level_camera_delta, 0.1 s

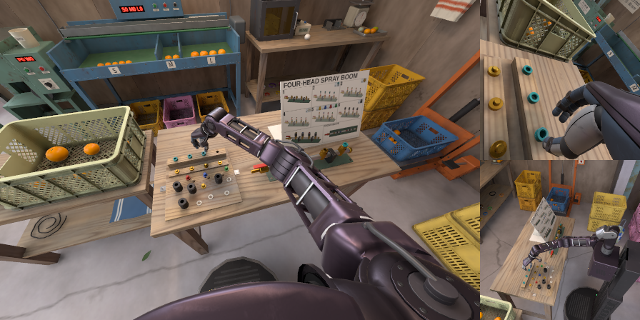R -160 499 453, 0 100 0, -85 0 53, 29, tips 13 19 105, 20 60 105, 6 60 105, -9 34 55, -18 33 50. Base. Head -9 52. Camera 566, 0 79 61, 100 0 0

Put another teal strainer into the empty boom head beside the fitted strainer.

R500502499500500500501t500500499i500501500m500501499r500500500l500500500 B500500500
